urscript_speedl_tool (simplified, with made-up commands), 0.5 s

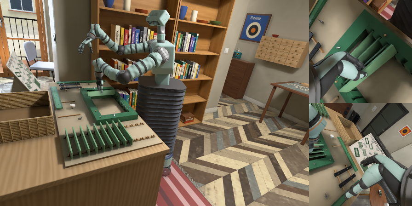R -506 300 1499, 0 100 0, -61 0 -79, 81, tips 13 -10 103, 18 89 104, 3 90 105. L -331 534 1297, 34 75 -57, 44 -66 -61, 1, tips 13 -32 105, 20 -45 106, 5 -46 105. Base. Camera 600, 5 40 91, 99 -13 0

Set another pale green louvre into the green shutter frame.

right: speedl(in_tool([0.001, 0.000, 0.000, 0.00, 0.00, 0.00]), a=5)
right: rq_move(0)
right: set_thumb([0.000, 0.000, 0.000])
right: set_index([0.000, 0.000, 0.000])
right: set_middle([0.000, 0.000, 0.000])
left: speedl(in_tool([0.001, 0.004, 0.030, 0.75, 0.00, 0.01]), a=5)
left: rq_move(255)
left: set_thumb([0.000, 0.000, 0.000])
left: set_index([0.000, 0.000, 0.000])
left: set_middle([0.000, 0.000, 0.000])
set_base([0.000, 0.000, 0.000])
